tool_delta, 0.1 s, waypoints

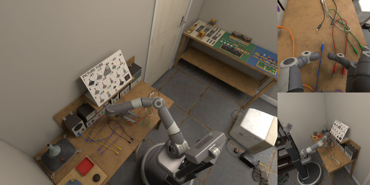R -7 1390 778, 52 76 40, 71 -12 -70, 22, tips 0 -24 158, 30 122 159, 0 21 160, -30 125 157. Camera 1460, 6 81 59, 100 -7 0

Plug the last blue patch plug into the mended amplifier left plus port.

R500500505500500499501t500500500i500504497m500500500r500499500
